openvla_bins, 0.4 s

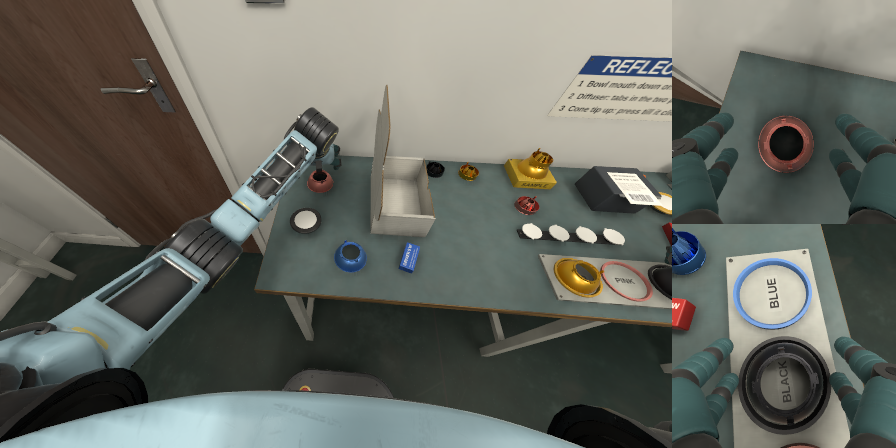R 799 124 550, 56 58 59, -21 79 -57, 88, tips 19 -52 131, 19 52 131, -19 52 131, -19 -52 131. L -53 -177 710, -7 3 100, 99 -11 7, 89, tips 19 53 131, 19 -52 132, -19 -52 132, -19 52 132. Base. Camera 1364, 0 -58 -82

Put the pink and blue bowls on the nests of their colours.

128 128 128 128 128 128 203 128 128 128 128 128 128 128 128 128 128 128 128 129 128 131 127 127 127 214 128 139 128 128 111 127 128 111 127 128 145 127 128 128 128
